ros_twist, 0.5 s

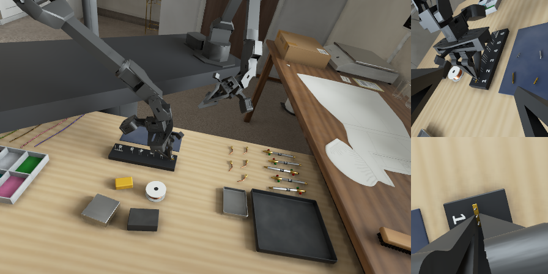R 426 -40 33, 23 17 -96, 70 -71 4, 3. L 379 119 153, 0 -91 -41, -58 34 -74, 66. Camera 820 -384 558, -49 61 -63, 65 73 21

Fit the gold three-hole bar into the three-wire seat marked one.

right_twist: {linear: {x: 0.001, y: 0.001, z: -0.010}, angular: {x: 0.01, y: 0.00, z: 0.00}}
right_gripper: {position: 0.000}
left_twist: {linear: {x: 0.000, y: 0.000, z: 0.000}, angular: {x: 0.00, y: 0.00, z: 0.00}}
left_gripper: {position: 0.066}
